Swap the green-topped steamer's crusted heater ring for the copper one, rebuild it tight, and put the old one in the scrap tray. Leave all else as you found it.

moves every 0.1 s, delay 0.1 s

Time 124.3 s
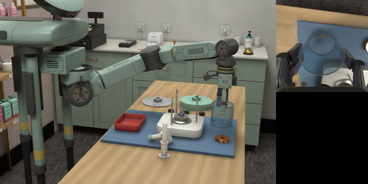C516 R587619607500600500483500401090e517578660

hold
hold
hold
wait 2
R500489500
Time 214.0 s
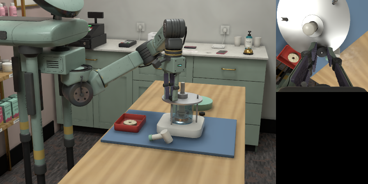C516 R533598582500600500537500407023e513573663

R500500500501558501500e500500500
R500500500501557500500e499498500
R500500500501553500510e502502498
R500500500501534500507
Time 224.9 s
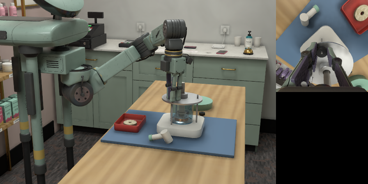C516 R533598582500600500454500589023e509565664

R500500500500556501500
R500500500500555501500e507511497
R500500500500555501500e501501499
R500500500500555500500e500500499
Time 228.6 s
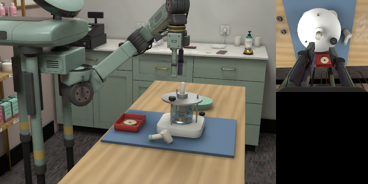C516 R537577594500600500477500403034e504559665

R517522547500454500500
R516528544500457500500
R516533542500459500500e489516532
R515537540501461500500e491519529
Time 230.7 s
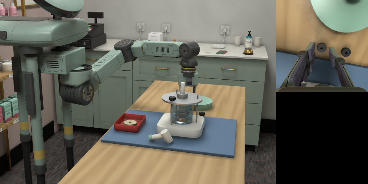C516 R556629646500600500600500494034e486578702

R500512500
hold
hold
R500500500
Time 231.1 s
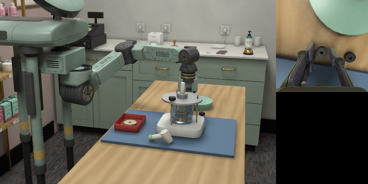C516 R556634646500600500600500494034e486581703

R500500500500500500481
hold
hold
hold
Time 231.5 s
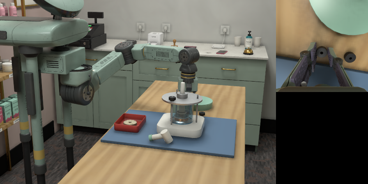C516 R556634646500600500600500494024e486581703

hold
hold
hold
hold
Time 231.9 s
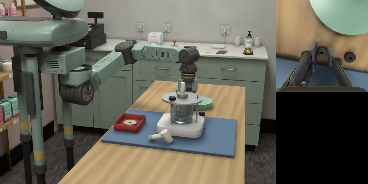C516 R556634646500600500600500494023e486581703

hold
hold
R499487499500498500500
R499473497500494500500
R496460491500480500500
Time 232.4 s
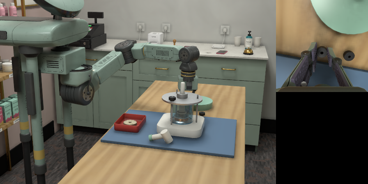C516 R556631646500600500600500496023e486580702

R494454484500465500500e500475487
R491453479500454500500e503480486
R490456477500447500500e506484486
R490463476500445500500e506486486
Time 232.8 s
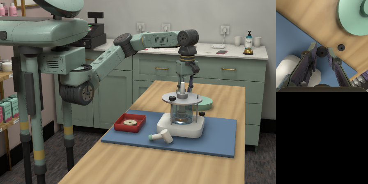C516 R553612639500600500588500547023e486570697

R490466475500444500500e506485485
R490472476500445500500e506488485
R490475476500445500500e508491486
R490480476500444500500e509493486
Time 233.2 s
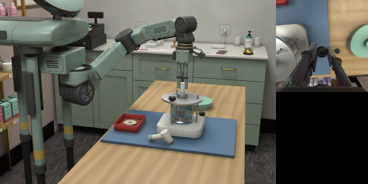C516 R548598628500600500525500597023e488564691

R490484476500445500500e507492486
R490487476500444500500e508495487
R490490476500445500500e509497488
R490495475500444500500e509499489
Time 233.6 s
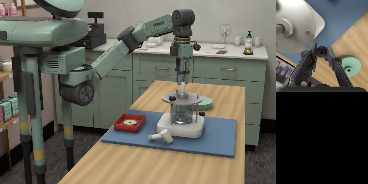C516 R544591618500600500447500585023e492561685

R491499477500446500500e509500490
R492502479500451500500e506499491
R493504483499460500500e499493493
R496503490499477500500e496493497
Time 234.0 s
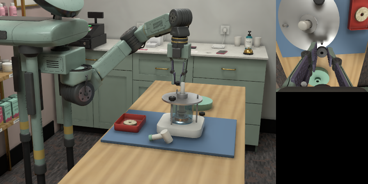C516 R541591609500600500404500527023e495560681

R498501497500491500500e498496499
hold
hold
hold
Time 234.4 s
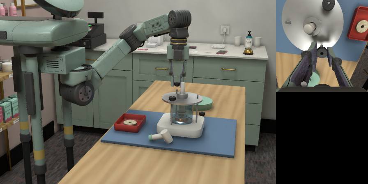C516 R540592607500600500401500513023e494558680

R500505500
R501510499500500499500
R501511500
R500510500
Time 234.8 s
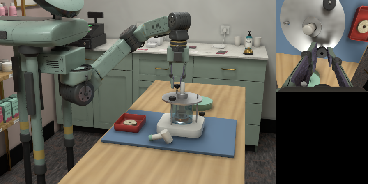C516 R540594607500600500401500513023e494559680

R500510500
R500510500
hold
hold
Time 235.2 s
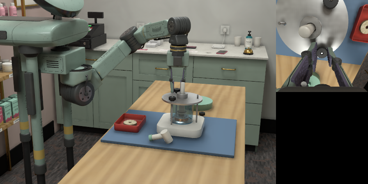C516 R540598607500600500401500513023e495561682

hold
R500500500500523500500
R500500500500546500500
R500500500500556500500e519527500
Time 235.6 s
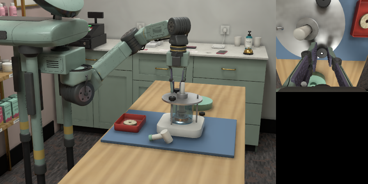C516 R540598607500600500406500535023e496562682

R500500500500556500500
R500500500500557501500
R500500500500558501500e507510498
R500500500500557500500e500499499
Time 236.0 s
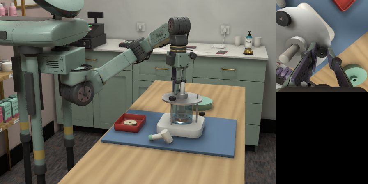C516 R540598607500600500463501593023e503573682

R500499500501557500500e499497499
R500499500501556501500e499497499
R500499500501557500500e499496499
R500499500501558500500e501499498
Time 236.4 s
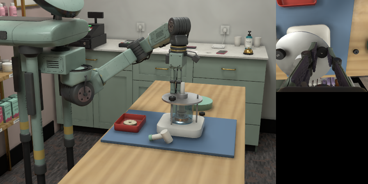C516 R540599607500600500544500590023e503573681

R500499500501557500500e500498498
R500499500501557500500e501500498
R500499500501556500500e501500499
R500499500501556500500e500498499
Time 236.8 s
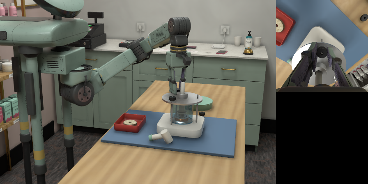C516 R540599607500600500596500527023e503573681

R500498500501557500500e501499498
R500498500501557500500e499497499
R500498500501557500500e500499499
R500498500501557500500e500499499
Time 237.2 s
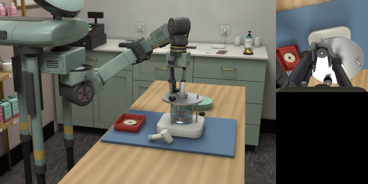C516 R540599607501600500585499447023e503573681

R500498500501557500500e500498499
R500498500501557500500e501500499
R500498500501557500500e500498499
R500497500501557500500e500499499
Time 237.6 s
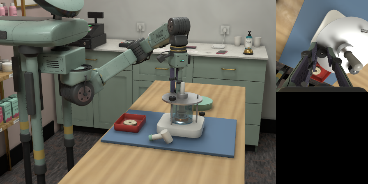C516 R540599607501600499517499401023e503573682

R500497500501553500510e499496498
R500497500501534500508
R500498500501513500500
hold
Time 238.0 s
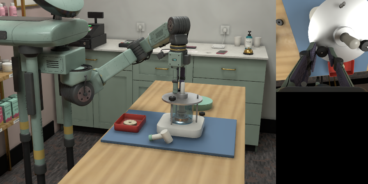C516 R540598607501600499458500409031e503573681

R500501500500496500500
R500500500500477500500
R500500500500456500500e486479502
R500500500500445500500
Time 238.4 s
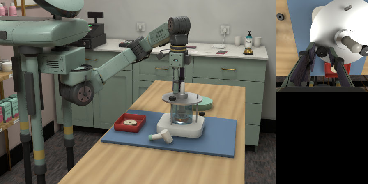C516 R540598607501600500478500402031e502572681

R500500500500442500500e488482500
R500500500500442500500e493490500
R500500500500443499500e498497500
R500499500500443499500e501502500
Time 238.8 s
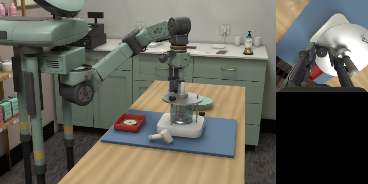C516 R540598607500600501558500418031e497564681

R500500500499443499500e499500500
R501500500499443500500e500500500
R500500500500443500500e502502500
R500500500500443500500e499499500
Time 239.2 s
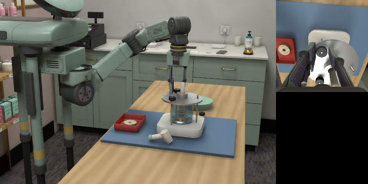C516 R540598607500600500599500488031e497564681

R500500500500443500500e499499500
R500499501500444499500e501502501
R500500500500443499500e499499501
R500501500500442500500e499500501
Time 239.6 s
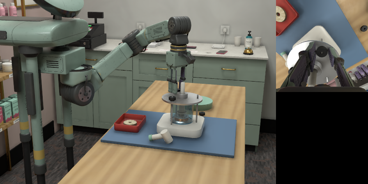C516 R540598607500600500576500565031e497564681

R500500500500442500500e501502500
R500500500500444500500e501503501
R500500500500442499500e500501501
R499500500500442499500e500500501
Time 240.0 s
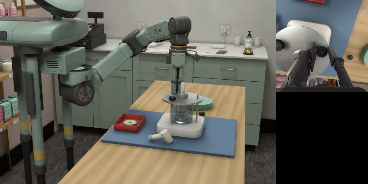C516 R540598607500600500501500600031e497564681

R499500500500444500500e500500501
R500500500499443500500e500500500
R500500500500443500500e500500500
R500500500500442500500e497496500
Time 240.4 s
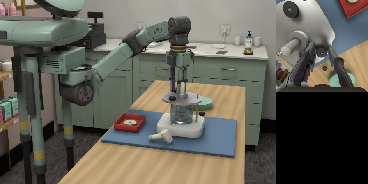C516 R540598607500600499427500568031e497564682

R500500500500446500500e495493500
R500500500500467500500
R500500500500487500500
hold
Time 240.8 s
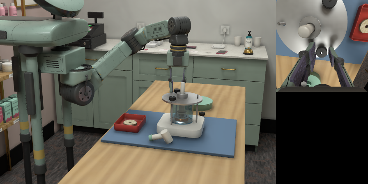C516 R540598607500600500401500513031e496562682

hold
R500500500500501500484
hold
hold
hold
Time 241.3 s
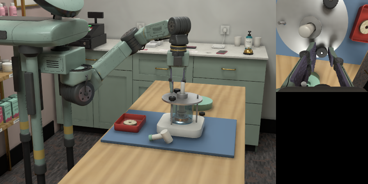C516 R540598607500600500401500513025e496562682

hold
hold
hold
hold
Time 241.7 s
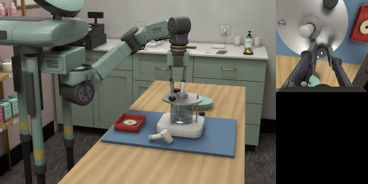C516 R540598607500600500401500513023e496562682

R500499500500504500500
R500499500500523500500e509513501
R500499500500544500500
R500499500500555500500
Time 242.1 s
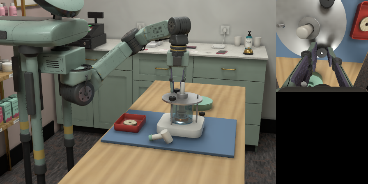C516 R540598607500600500404500526023e497564682

R500499500500557500500
R500499500500557500500e509513498
R500499500500556501500e504506498
R500499500500557501500e501501499
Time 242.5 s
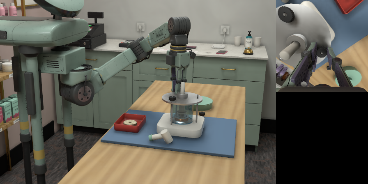C516 R540598607500600500453500589023e503572681

R500499500500556500500e500498499
R500499500500558500500e499497499
R500499500501556500500e499497499
R500499500501557500500e499497499
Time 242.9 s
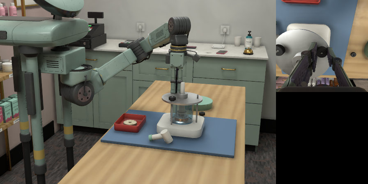C516 R540598607500600500534500594023e503572681

R500499500501557500500e501500499
R500499500501557500500e500498499
R500499500501558500500e501500498
R500499500501557500500e500499499
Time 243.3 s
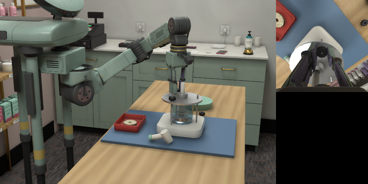C516 R540598607500600500593500537023e503572681

R500499500501556500500e500498499
R500499500501556500500e501500499
R500499500501557500500e500499499
R500499500501557501500e501501499
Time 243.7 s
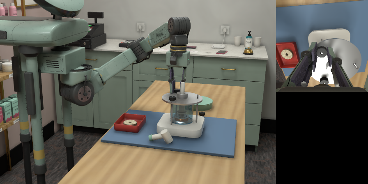C516 R540598607501600500590499456023e503573681

R500499500501557501500e500499499
R500499500501557500500e499498499
R500499500501556500500e501500499
R500499500501557500500e500498499
